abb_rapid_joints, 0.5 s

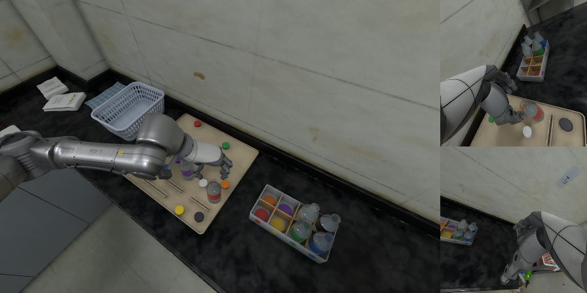R joints 81 56 -44 100 -113 96 -126, 631 -151 1206, 0 0 -100, 100 0 0, 104, tips 9 -10 133, 25 112 135, 7 113 135, -11 113 131. L joints 22 65 -27 122 55 -63 23, 588 334 934, 0 0 -100, -90 45 0, 52, tips 13 -16 134, 26 -84 135, 7 -84 135, -11 -43 71. Torso joints 745. Base. Camera 451 71 1470, 33 50 -80, 81 -58 -3
T_ROB_R: MoveAbsJ [81.4,56.4,-43.8,100.1,-113.0,96.4,-125.9], vmax, fine, tool0;
T_ROB_R: g_MoveTo 103.7;
T_ROB_R: Set_thumb [8.8,-9.9,133.1];
T_ROB_R: Set_index [24.9,112.2,134.9];
T_ROB_R: Set_middle [6.5,112.7,135.3];
T_ROB_R: Set_ring [-11.4,113.1,131.3];
T_ROB_L: MoveAbsJ [22.3,65.4,-27.5,122.1,55.2,-63.4,23.2], vmax, fine, tool0;
T_ROB_L: g_MoveTo 51.8;
T_ROB_L: Set_thumb [13.0,-16.4,133.9];
T_ROB_L: Set_index [25.8,-84.3,135.0];
T_ROB_L: Set_middle [6.9,-84.4,135.1];
T_ROB_L: Set_ring [-10.7,-43.2,71.0];
Set_torso [745.3];
Set_base [0.0,0.0,0.0];

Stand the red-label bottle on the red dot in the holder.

T_ROB_L: MoveAbsJ [21.8,64.5,-28.1,121.5,54.0,-62.8,23.0], vmax, fine, tool0;
T_ROB_L: g_MoveTo 44.5;
T_ROB_L: Set_thumb [14.0,-20.9,133.9];
T_ROB_L: Set_index [25.8,-80.3,135.0];
T_ROB_L: Set_middle [6.9,-80.4,135.1];
T_ROB_L: Set_ring [-10.7,-43.6,70.6];
